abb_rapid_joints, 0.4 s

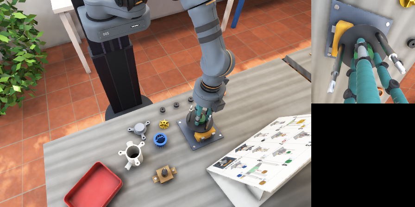R joints -40 24 58 87 -11 41 35, 591 212 919, 0 -1 -100, -50 -87 0, 38. Torso joints 884. Base. Camera 894 -88 1581, -55 20 -81, 39 92 -4
MoveAbsJ [-39.7,24.2,57.8,87.1,-11.2,40.8,35.2], vmax, fine, tool0;
g_MoveTo 37.6;
Set_torso [884.2];
Set_base [0.0,0.0,0.0];

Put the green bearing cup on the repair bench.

g_MoveTo 31.3;
Set_base [0.0,-0.1,0.0];
